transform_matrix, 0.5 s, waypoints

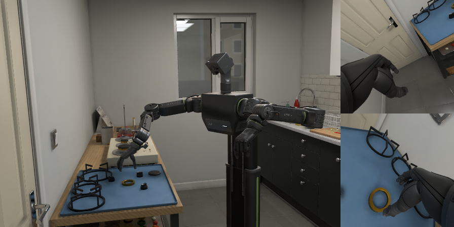R 611 -234 95, 0 -1 -100, 96 -27 0, 71, tips 13 -3 105, 17 81 106, 4 80 106, -11 80 102, -23 80 90. L 421 401 260, -1 0 -100, -97 25 1, 26, tips 13 -13 104, 12 -66 105, 5 -37 63, -8 -34 56, -18 -33 50. Base. Camera 1393 1135 609, -62 -77 -14, -78 63 -3
right matrix: 0.272 0.962 0.000 0.611 0.962 -0.272 -0.007 -0.234 -0.007 0.001 -1.000 0.095; gripper: 0.071; thumb: 0.013 -0.003 0.105; index: 0.017 0.081 0.106; middle: 0.004 0.080 0.106; ring: -0.011 0.080 0.102; little: -0.023 0.080 0.090
left matrix: -0.249 -0.968 -0.005 0.421 -0.968 0.249 0.001 0.401 0.001 0.005 -1.000 0.260; gripper: 0.026; thumb: 0.013 -0.013 0.104; index: 0.012 -0.066 0.105; middle: 0.005 -0.037 0.063; ring: -0.008 -0.034 0.056; little: -0.018 -0.033 0.050
base: 0.000 0.000 0.000

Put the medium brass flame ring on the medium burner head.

right matrix: 0.266 0.964 0.006 0.613 0.964 -0.266 -0.005 -0.229 -0.003 0.007 -1.000 0.066; gripper: 0.081; thumb: 0.013 -0.009 0.104; index: 0.017 0.087 0.105; middle: 0.004 0.087 0.106; ring: -0.011 0.088 0.102; little: -0.023 0.086 0.087
left matrix: -0.250 -0.968 -0.005 0.421 -0.968 0.250 0.000 0.400 0.001 0.005 -1.000 0.260; index: 0.013 -0.065 0.105; ring: -0.008 -0.034 0.055
